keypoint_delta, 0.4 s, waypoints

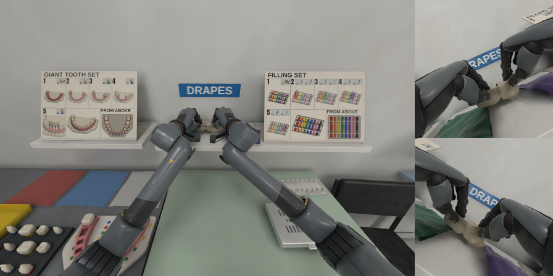R 35 271 602, -26 65 71, -10 -75 65, 0, tips 16 36 125, 24 51 125, 6 52 125, -14 43 56. L -38 272 602, 36 63 69, -5 75 -66, 0, tips 17 -34 124, 24 -51 125, 6 -51 125, -14 -43 57. Base. Head 0 30. Camera 1451, 0 50 87, 100 0 0

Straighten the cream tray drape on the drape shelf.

R499514484500507492500508494t503524491i499490495m500491495r500500501 L498512485501507492501508493t502479492i499512495m500510494r500500500 B500500500
